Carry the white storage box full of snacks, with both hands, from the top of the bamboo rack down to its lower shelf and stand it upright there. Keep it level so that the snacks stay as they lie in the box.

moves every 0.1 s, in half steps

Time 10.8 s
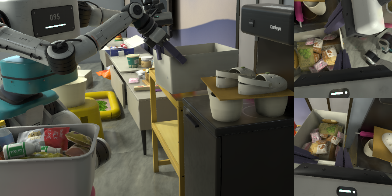C516 R530568606566571523529504404003e433549544 L510570626512596475404504471002e496540709

R390480463503514497500 L400482472502514501500e517476478
R379484457502512499500 L390486464500514500500e522476461
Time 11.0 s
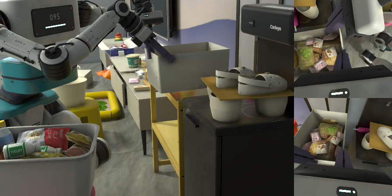C516 R518566602568571519523503403003e429552537 L500568623511596475403505476002e497537707

R375492452502510499500 L382492456501512502500e531476440
R376496448502506499500e440532436 L381494451501508502500e534464416
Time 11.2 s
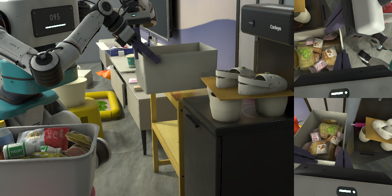C516 R505566597569571516519503402003e424554530 L487567619510596474402505480002e500534701

R379500443e431532437 L381498443e534458393
R386504441502498499500 L383504437500500500500
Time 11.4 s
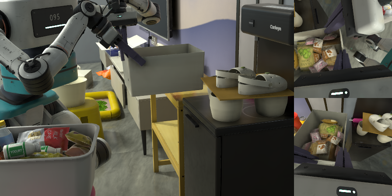C516 R492566591569571516518504402003e417558523 L474567613509596475402504481002e504530689

R399514440502494499500 L394514437500496500500e516460365
R414528445502492499500 L407528441500494500500e501470371
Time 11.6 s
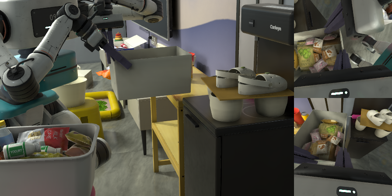C516 R481567584568571517520504402003e407560516 L462568606510596475402505479002e506526674

R434546455502492499500 L428546449500494500500e493496391
R453566463502492499500 L446566458500492500500
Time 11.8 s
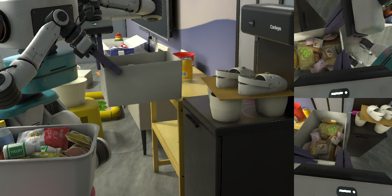C516 R473572579568571519523504403003e396563510 L454573600511596475403505476002e505525661

R475590474501490498500 L466590467500490500500
R491610483501486498500 L481610473500488500500
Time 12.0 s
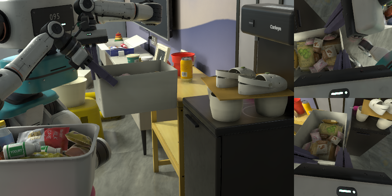C516 R470581576567571522527504404003e384568508 L450583596512596476404505473002e504530655

R503612490502480499500 L489612476500480500500
R510602495502472499500 L491602474500472500500
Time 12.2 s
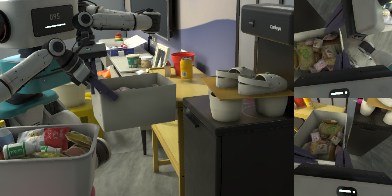C516 R470594575565571527534504406003e375571508 L449595594512596476406504466002e502538652

R515580498502468499500 L496580472500468500500
R516560503501466498500 L497560474501466498500
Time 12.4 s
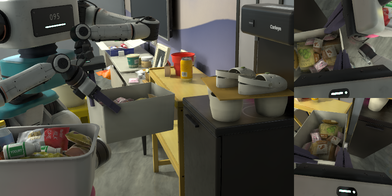C516 R472604575561571535545505411003e371571507 L449605591514597478411503455002e500544648

R519544506501464498500 L501546475501464498500
R519538508502466499500 L504538478501464498500
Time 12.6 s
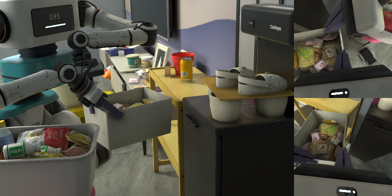C516 R474609575555571543558505418003e373569507 L448610588517597480418503443002e497548645

R523534513502466499500 L510534482501466496500
R526530518501466496500 L515532486501466496500
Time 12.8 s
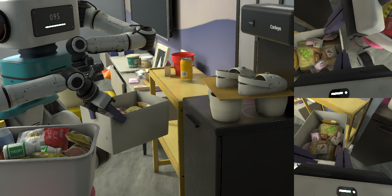C516 R476613577549571551568505427003e377569507 L449614586520597483427503432002e495551642

R530530524501466498500 L521532492501466498500
R535534529501466498500 L528534498501464498500
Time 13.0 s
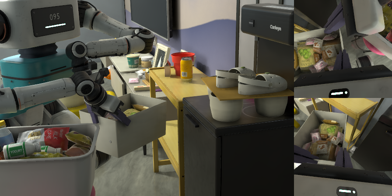C516 R479617579542571557577505437003e383570509 L452618584522596486437503423002e494554642

R547538539502466499500 L542540506501464498500
R557544546502468499500 L554544514502466499500
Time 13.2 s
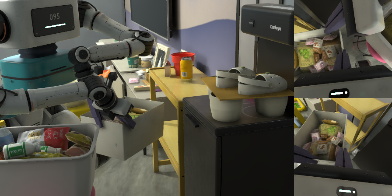C516 R484621583534571562585505448003e391571514 L456622585524596489448503415002e494557644

R571548557501472498500 L569548529502470499500
R578552566501476498500 L578552540502476499500
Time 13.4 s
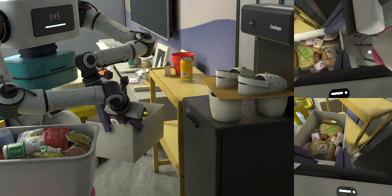C516 R491627590526571566591505459003e402573522 L463628587525596492459503409002e495559650

R584550569501486498500 L583552557502486499500e522498578
R585546572502498499500 L583548571e525488591
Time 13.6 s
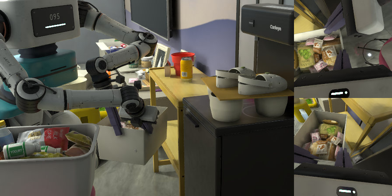C516 R499632597519571568594507467003e414572533 L472632592525597493466502406003e498559658

R585538578502516494500 L583548592503512497500e520484613
R579528576498530491500 L575546604504526495500e514476626
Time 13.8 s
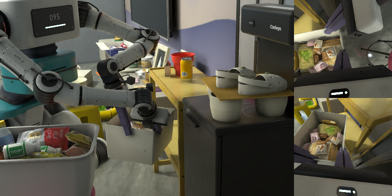C516 R509637605521571568593507464003e422571546 L481638601526596492463502407003e500557671

R558518565499534496500 L556524598506532500500
R545508558501536498500 L546512591508534502500
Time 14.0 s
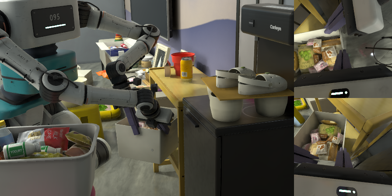C516 R515639612530571564588505453003e424572552 L487640612526596488452502412003e500553685

R536506548501538498500 L537510586508536502500
R529504542501538498500 L533506579508536500500
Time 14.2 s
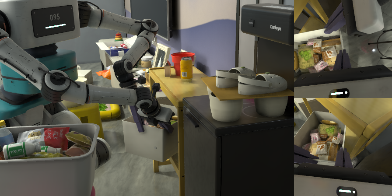C516 R519641618539571559580505441003e424573555 L491642621524596484441502420003e498549698

R524504532501536498500 L532506568508536500500
R520506523502536499500 L531508557509536498500
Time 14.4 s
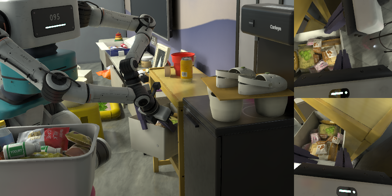C516 R522642621547571552571504430003e424574556 L495643629522596481430502429003e495545707

R515510511502536499500 L527512544509536498500
R506516500501536498500 L522518532507534498500
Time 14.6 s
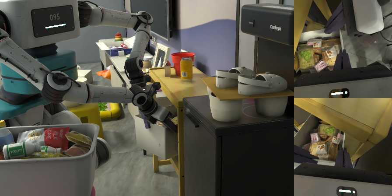C516 R524643623554571546561505421003e424575558 L498644634519596479421502439003e493542713

R498520493501534498500 L515522521507534498500
R489526488502532501500 L507526517507532498500
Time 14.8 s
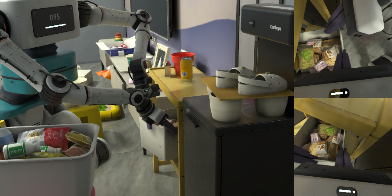C516 R524646622560570538550504414003e422577558 L499647637516596476414502450003e491541715

R489526488502526501500 L503528509507526498500
R492526491500518500500 L503528505507516498500
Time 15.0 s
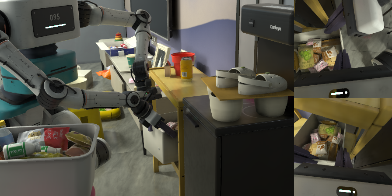C516 R522649621563570532541504409003e419581560 L500650638514596475409502459003e491541715

R495522496 L501524502505508497500
R498516499500504500500 L502518501
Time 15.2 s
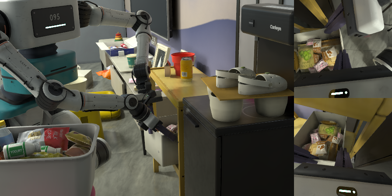C516 R522651620565570530538504408003e417582562 L500653638513596475408503462003e492542715

R498512499 L500512500
hold
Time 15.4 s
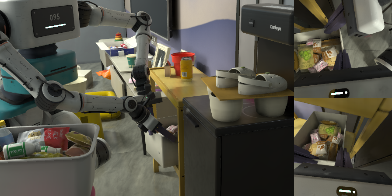C516 R522652620566569530538504407003e417583562 L500654638515596475408504462002e492543714

hold
R498502499499502504519 L498502499504500501519
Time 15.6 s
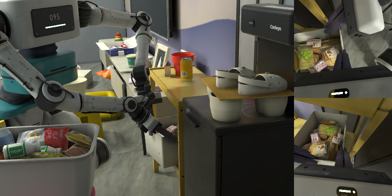C516 R522652620566569530538504407003e417583562 L500654638515596475408504462002e492543714

R498504499498500506500
hold
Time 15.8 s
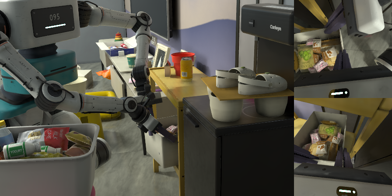C516 R522652621566569531538505408015e417583562 L500654638515596475408504462006e492543714

hold
hold
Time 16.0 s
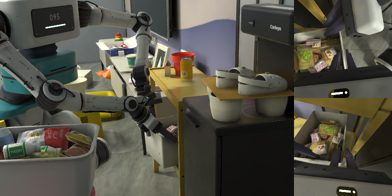C516 R522653621565570530538505408022e417583563 L500654638514596476408504462021e492544714

hold
hold
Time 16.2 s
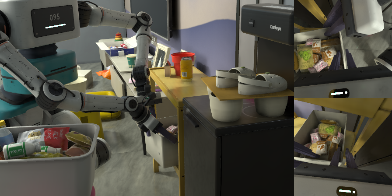C516 R522653620565570530538505407022e417582563 L500654638514596476407504462021e492544713

R499494498 L502492501502498501500
R499482498 L502480499502496499500
